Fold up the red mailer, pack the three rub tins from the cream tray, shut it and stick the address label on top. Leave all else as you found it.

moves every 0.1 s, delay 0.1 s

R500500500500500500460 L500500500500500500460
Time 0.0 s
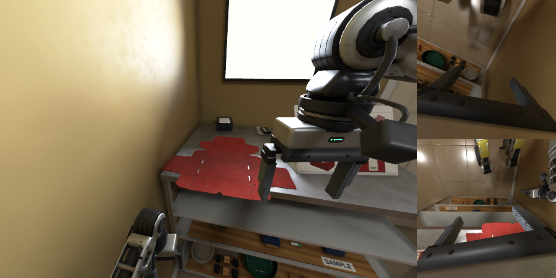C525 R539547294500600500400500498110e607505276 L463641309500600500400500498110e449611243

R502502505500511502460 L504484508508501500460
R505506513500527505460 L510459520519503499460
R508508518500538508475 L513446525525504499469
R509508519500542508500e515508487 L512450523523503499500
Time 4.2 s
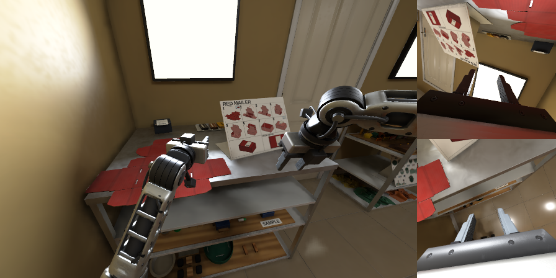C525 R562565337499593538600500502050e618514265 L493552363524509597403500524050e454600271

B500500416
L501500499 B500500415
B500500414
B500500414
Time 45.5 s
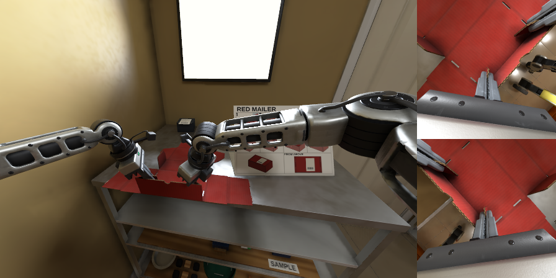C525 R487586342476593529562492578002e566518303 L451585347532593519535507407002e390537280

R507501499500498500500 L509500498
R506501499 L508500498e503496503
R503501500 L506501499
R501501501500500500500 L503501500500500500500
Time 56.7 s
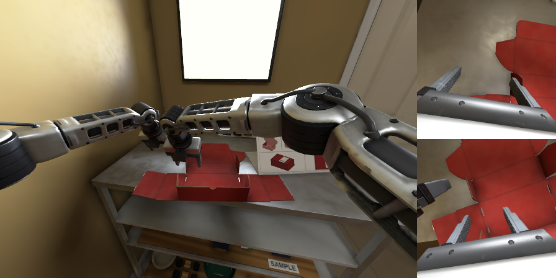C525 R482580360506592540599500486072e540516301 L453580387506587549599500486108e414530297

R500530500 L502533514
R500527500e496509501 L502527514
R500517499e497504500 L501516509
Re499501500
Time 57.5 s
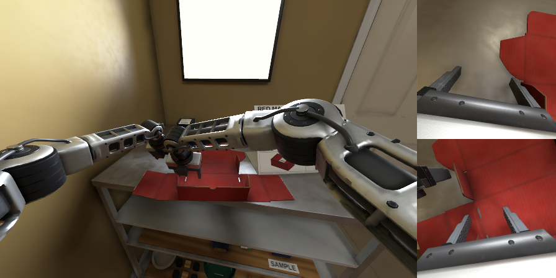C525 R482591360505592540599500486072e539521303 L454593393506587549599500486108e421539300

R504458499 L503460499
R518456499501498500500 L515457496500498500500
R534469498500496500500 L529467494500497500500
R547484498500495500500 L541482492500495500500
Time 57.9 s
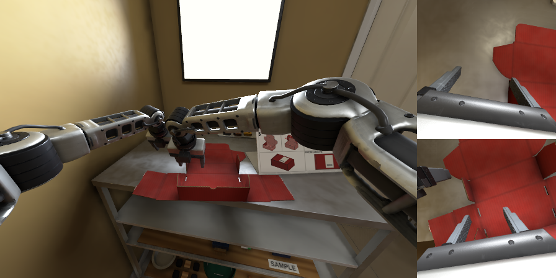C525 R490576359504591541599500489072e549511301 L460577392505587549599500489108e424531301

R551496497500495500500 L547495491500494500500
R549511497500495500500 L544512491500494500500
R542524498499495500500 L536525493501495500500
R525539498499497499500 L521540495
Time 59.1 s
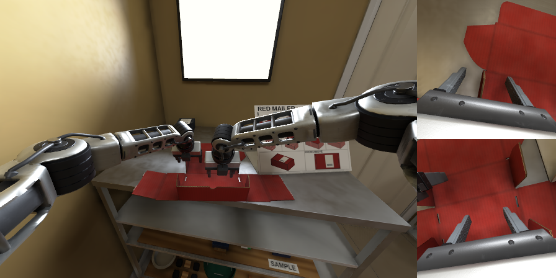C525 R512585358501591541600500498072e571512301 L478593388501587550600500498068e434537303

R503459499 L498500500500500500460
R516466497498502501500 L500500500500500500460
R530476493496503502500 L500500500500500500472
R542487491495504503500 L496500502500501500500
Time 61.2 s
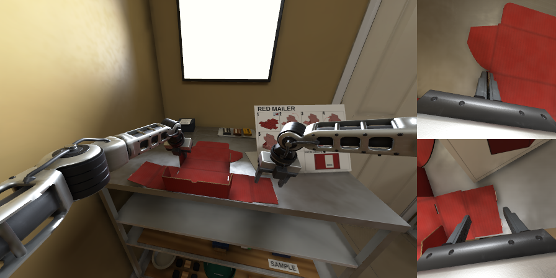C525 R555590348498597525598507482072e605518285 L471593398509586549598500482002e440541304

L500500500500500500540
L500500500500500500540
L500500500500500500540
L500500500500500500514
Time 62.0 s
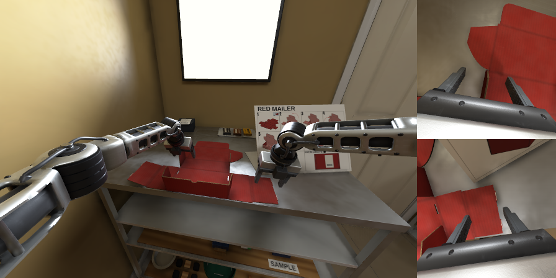C525 R555590348498597525598507482072e605518285 L471590397509586549598500482090e437539303

L514471461496500501500
L521478458495500501500e483478493
Re498496500 L524487457495500501500e490482495
L522508463495500501500e496494498
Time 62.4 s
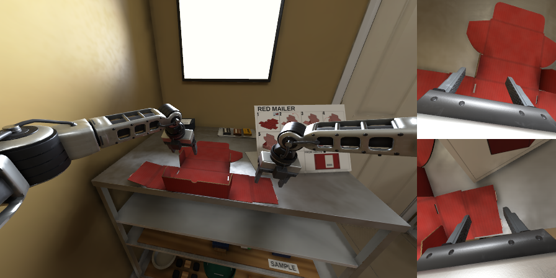C525 R555590348498597525598507482072e605518285 L476577382508588546598500482090e425529301

L519527472496500500500
R500504500 L516539479496500500500
R500508500 L514539483
R500511500 L509532489
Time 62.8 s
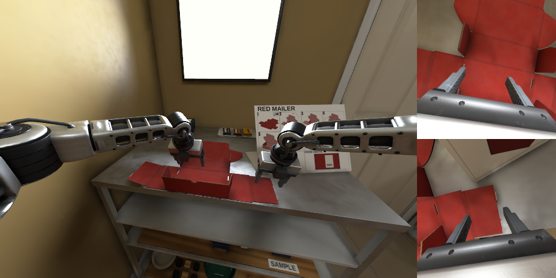C525 R555591348498597525598507482072e605517285 L484586369508591541598500482090e424530301

R499512500 L503523496
R500514500 L500517500
R500514500 L500516500
R500509500 L500514500
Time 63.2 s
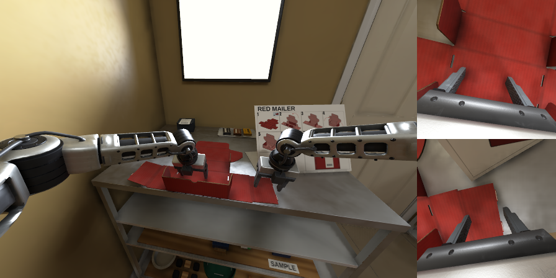C525 R555597348498597525598507482072e604520286 L486597366508591541598500482090e425535301

L500517500
R496505501
R492505502
R487504503
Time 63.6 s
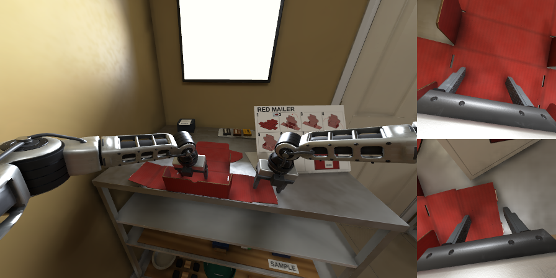C525 R555597349499597526598506482073e603520288 L486597367508590543598500482090e425536302

R484504503
R488503503
R491501503
R491497503500499505500 L501518500
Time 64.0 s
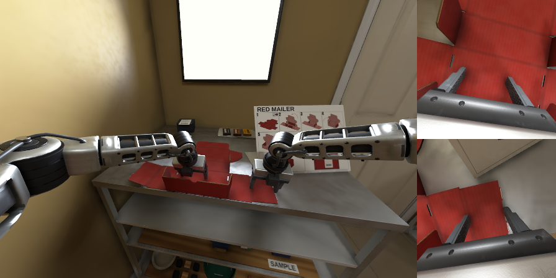C525 R552598349501597525598504481075e601519290 L486597367508590542598500482090e425536302

R491493503501499507500
R491488503502499509500
R490485503502499510507 L501518499497500500500
R489484503502499511500
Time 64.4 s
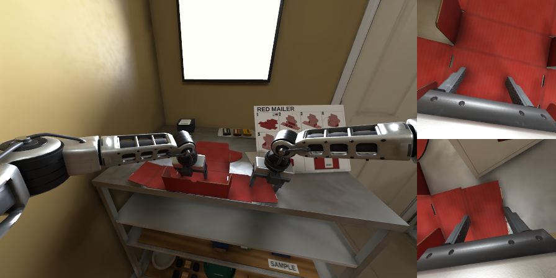C525 R551595349495597526598509482076e603520288 L486597367508590542598500482089e424536302

R488484504502499513500
R486484504502499514500
R485485504503499514500
R485487504503499513500
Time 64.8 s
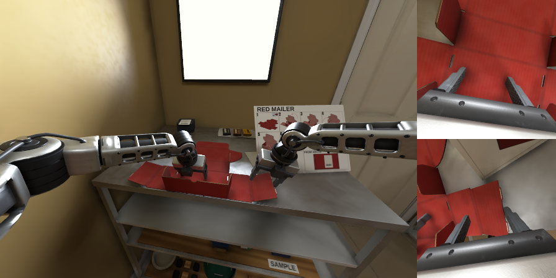C525 R550588350483594528596523482075e607520284 L486597367508590542598500482089e425536302

R489489504502500512500
R489489504501500512500
R489490503501500511500
R493494503501500507500
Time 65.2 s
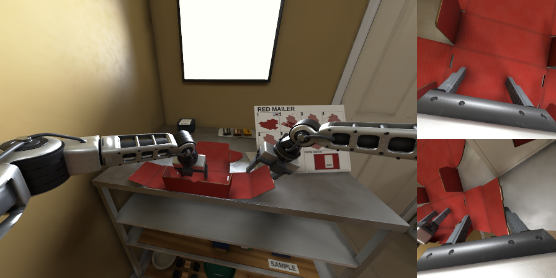C525 R545582350466589531590540483073e611522281 L486597367508590542598500482089e425536302

hold
hold
hold
R493504503500500502500
R487506504500500503500
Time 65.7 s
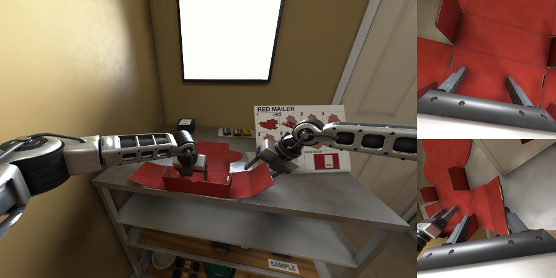C525 R543581350461586532587546484073e612523280 L486597367508590542598500482089e425536302

R483505505500500503500e492498508
R481500505500500503500
R481491505
R481481505
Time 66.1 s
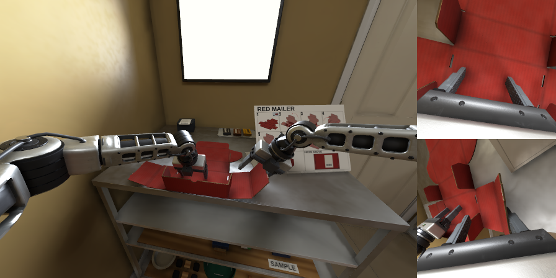C525 R537581352457584532585549484073e609522283 L486596367508590542598500482089e425536302

R477475506
R472475507
R468480508
R469486508
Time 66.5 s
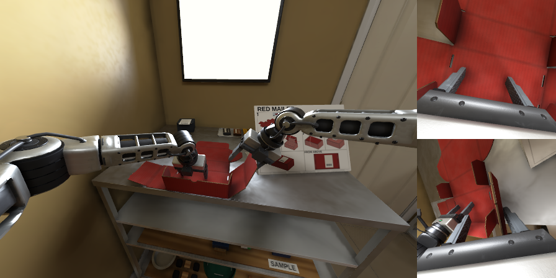C525 R527572353457584532585550484073e603518287 L486596367508590542598500482089e425536302

R472492507
R476496507
R483500506
R490501504
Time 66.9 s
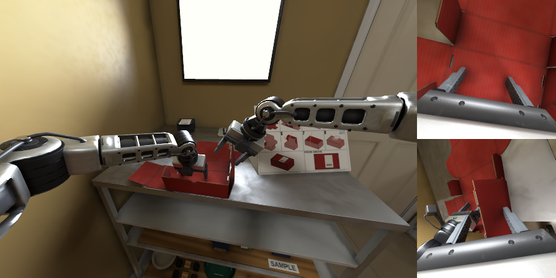C525 R515567355457584532585550484073e594515292 L486596367508590542598500482089e425536302

R495502503
hold
hold
hold
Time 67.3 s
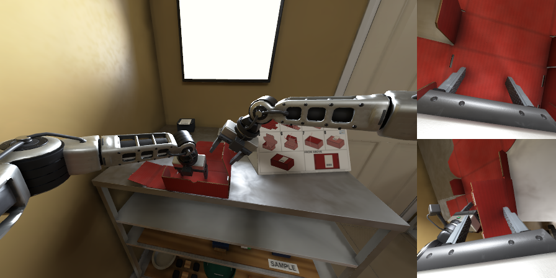C525 R512567356457584532585550484073e592514294 L486596367508590542598500482089e425536302

hold
R500502502500500500500
R501503503
R501503504
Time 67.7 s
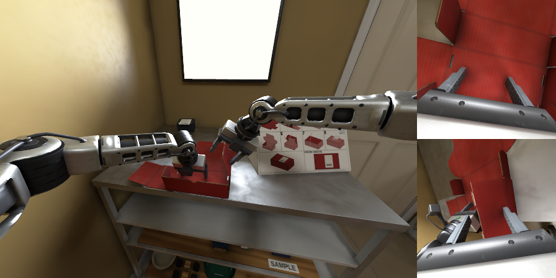C525 R512567356457584533585550484072e592514294 L486596367508590542598500482089e425536302

hold
hold
hold
R496493503500500498517 L500517499498500500483
R495482503499500496500
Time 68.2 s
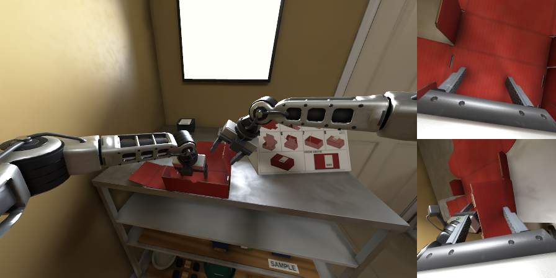C525 R512567357457584533585550484073e592515294 L486596367508590542598500482089e425536302

R501473502498500492500e486479499 L500518500
R508471500497500488500 L500514500
R508474500497500484500 L500497500
R503483502497501482500 L500477499
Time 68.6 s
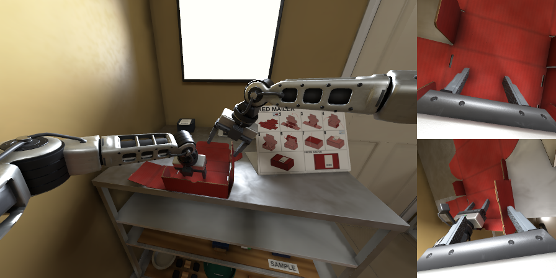C525 R513555356469590531591537483090e584505293 L486597367507591542598500482074e425535302

R490504508501501482500 L500456501
R479524513506501482500 L497449500
R475538517508501483500 L487455501498500498500
R477539516508501485500 L474462503496501495500
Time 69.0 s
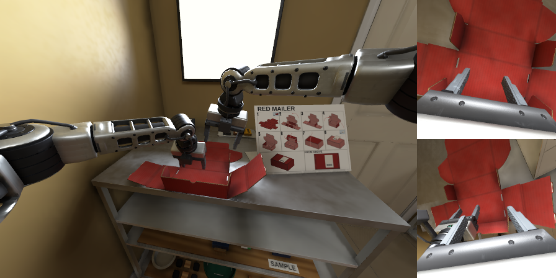C525 R510557359491594532597515482090e571502296 L486582366508591541598500482072e424529301

R484546508504500488500 L460468505495501491500
R490552500500499491500 L446477509494499487500
R504563499 L437474512492497484500
R503561498 L433476510488498481500
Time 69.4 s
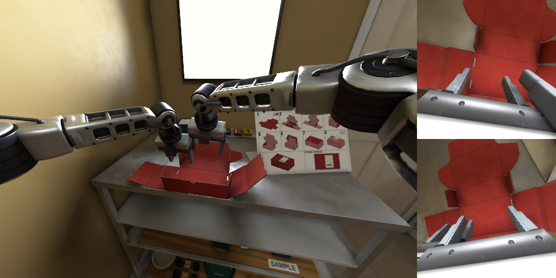C525 R502569365505592538597504478090e556507300 L472576367511592537598497478072e414527296

R501540501 L439497503487501485500
R500536500 L441498505490501487500
R500523500 L444502505492501489500
L449508504493501490500
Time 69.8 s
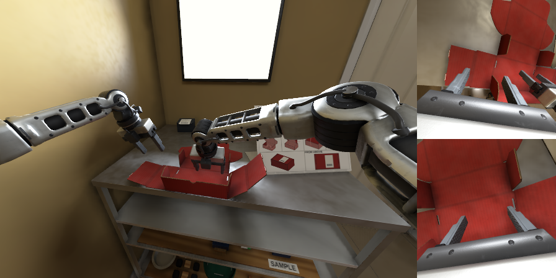C525 R502590364507592539598500481090e554516303 L445569370531592524594473481072e402530290

L466522502495500494500
L485534502498500498500
L496541501
L499539501
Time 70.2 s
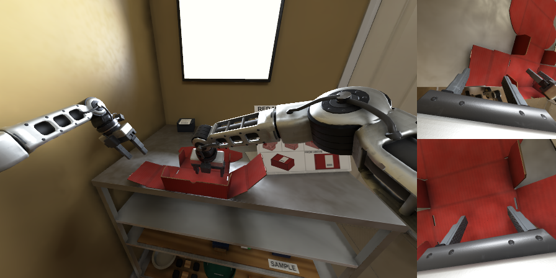C525 R502592364507591540598500481090e554517304 L430577371541590517591462483072e402536290

L500525500
hold
hold
hold
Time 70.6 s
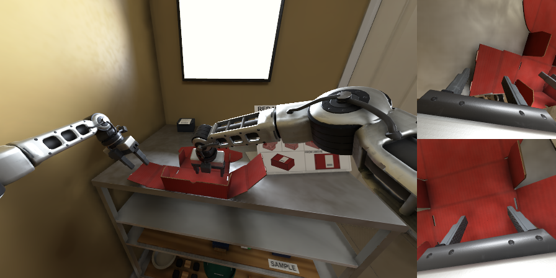C525 R502592364507591540598500481090e554517304 L429588371540590517591462483072e401540290

hold
hold
R500500499e498496499
R500499498
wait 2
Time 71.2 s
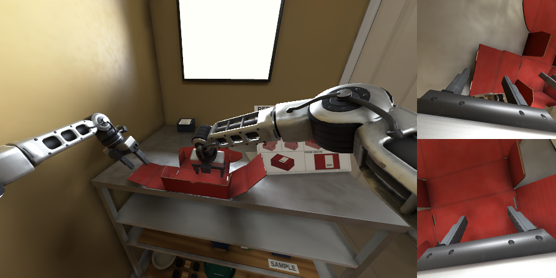C525 R502592363507591540598500481090e554516303 L429588371540590517591463483072e401540290

hold
R499506500 L499505501499500497500
R499511499 L499510501499501494500
R499515499 L500513501499501494500
R500515499 L500511500499500495500
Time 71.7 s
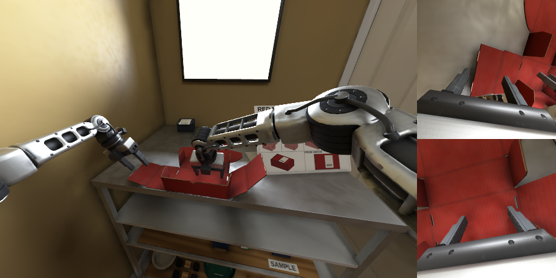C525 R502595363508591540598500481090e553518304 L429591372545588516589458482072e403543291

R500514500
R500513500 L501502500500500499500
R500514500 L507502500
L512501499
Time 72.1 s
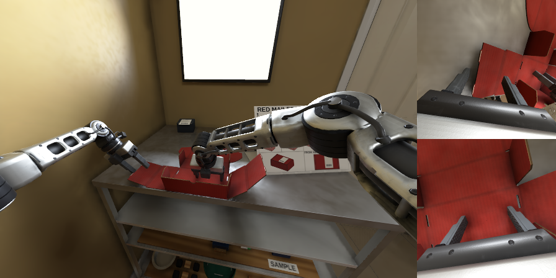C525 R502597364508591541598500481090e552519305 L429592372548586516587455483072e403544292

L512494499499500499500
L511486500499500498500
L515482499
L521484498500500498500
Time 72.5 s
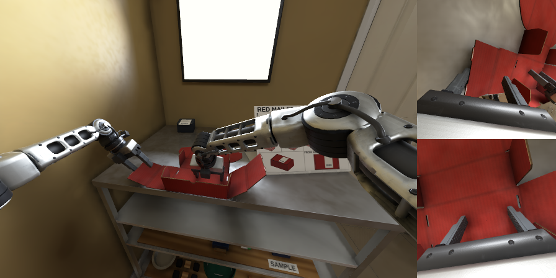C525 R502597364508591541598500481090e552519305 L434590371549586515587453483072e402543291

L525494497499500497500e498497498
L526503497499500497500e500500501
L522499497e500497501
L517489498
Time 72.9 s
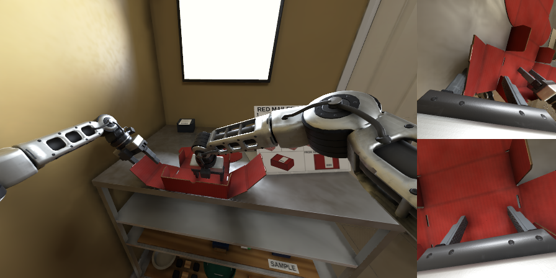C525 R502597364508591541598500481090e553518305 L444586369552584515585451483073e402542291

L515479499
L517474498
L523472497
L529475496
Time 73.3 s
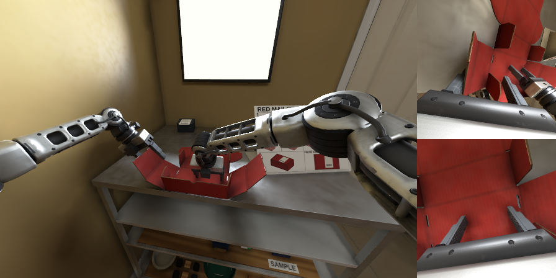C525 R502597364508591541598500481090e553519305 L451578368552584515585450483073e402538291

L532480496
L532486496
L528493496
L523497497
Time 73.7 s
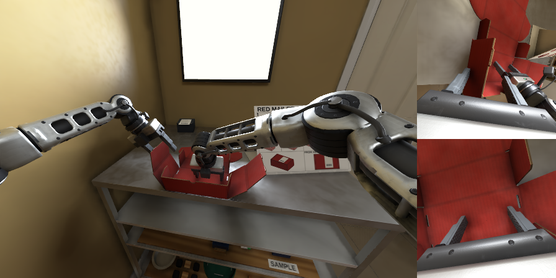C525 R502597364508591541598500481090e552519305 L463568365552584515585451483072e405533293

L517500499
L511501500
L505502501
hold
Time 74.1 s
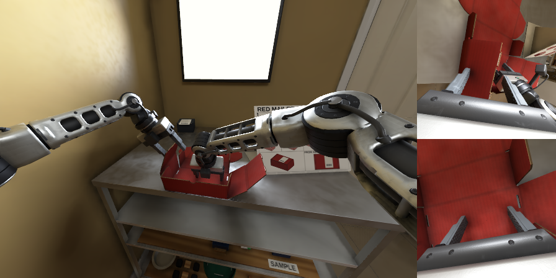C525 R502597364508591541598500481090e552519305 L471567364552584515585450483072e407533294

hold
hold
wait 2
L500503503
L500503504
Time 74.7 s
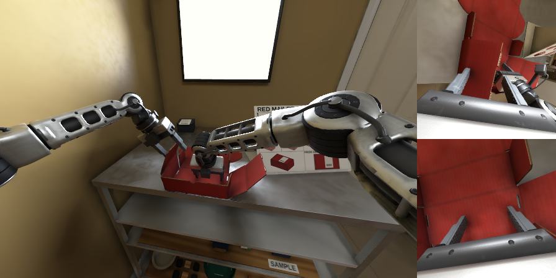C525 R502597364508591541598500481090e552519305 L471567363552584515585450483072e407533294

hold
hold
L500500502
L503492501500500501500
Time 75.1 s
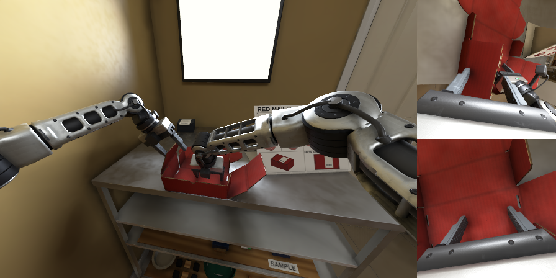C525 R502597364508591541598500481090e552519305 L471567364552584515585450483072e407533294

L505482501501500504500
L499474502501500509500
L491471503502500512500
L491474503503500515500
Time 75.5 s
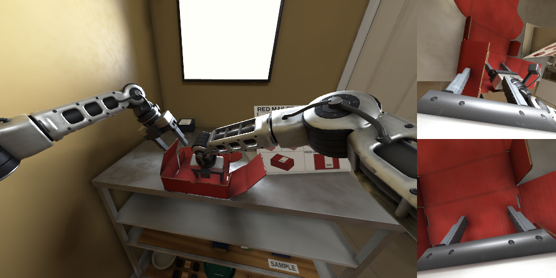C525 R502597364508591541598500481090e552519305 L472560364546587516588456483072e410528295

L495482506504500517500
L498499523511498516500
L497516541519497513500
L496526549522498510500
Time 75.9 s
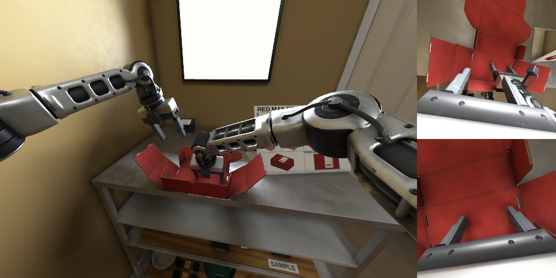C525 R502597364508591541598500481090e552519305 L469552368526593525596479481072e416519296

L497529548522498509500
L499536540516498506500
L501542531510499504500
L502547523
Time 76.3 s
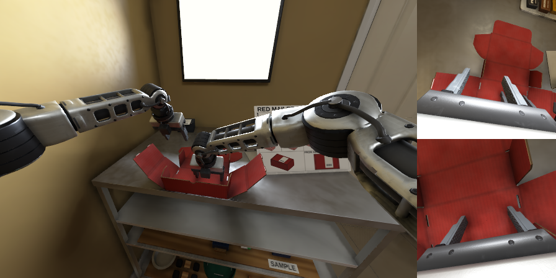C525 R502597364508591541598500481090e552519305 L468564386512585551598497480072e420524299

L503548519
L503544517
L503538517
L503532517
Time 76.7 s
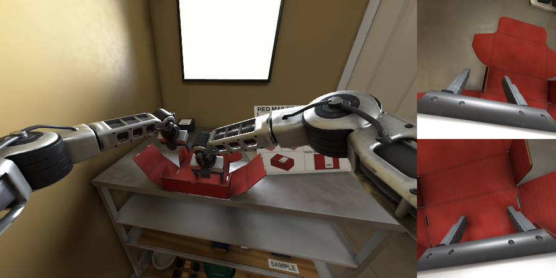C525 R502597364508591541598500481090e552518305 L469582394511583555598500481072e427534302

L503526516
L502516510
hold
L499502502
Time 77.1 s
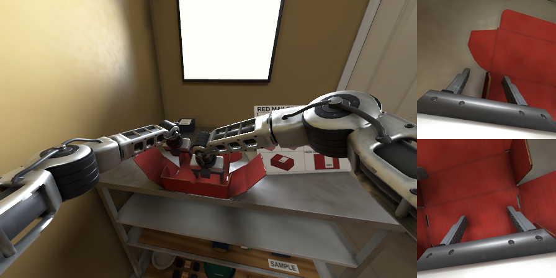C525 R502597364508591541598500481090e552518305 L471593399511583555598500481072e436541304

hold
L499502502500500500460
R501512500 L500502502500500500460
R501511501 L501502502500500500460
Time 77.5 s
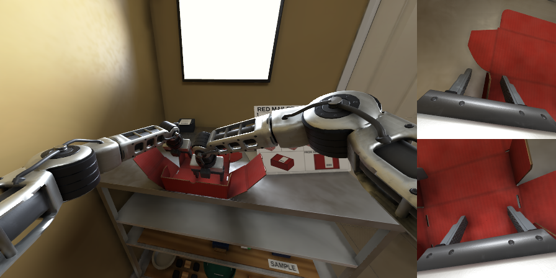C525 R502597364508591541598500481090e552519305 L470593400511583555598500481049e436541304

L501501501500500500466
L501501501
R501514501
R501518501
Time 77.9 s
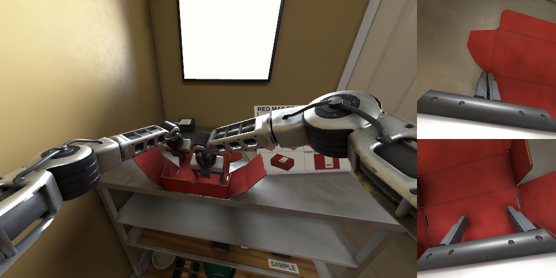C525 R502597364508591541598500481089e553519305 L471593400511583555598500481002e436541304

hold
hold
L499500500499500500504
L499497498
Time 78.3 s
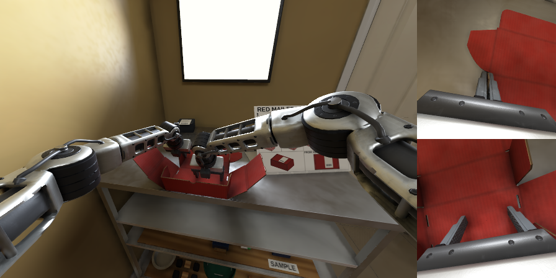C525 R502597364508591541598500481089e552519305 L471593400511582556598500481003e436541304

L498494494498500501500
L497490491496500501504
R502518501 L497488486495500502500
L497488483496500502500
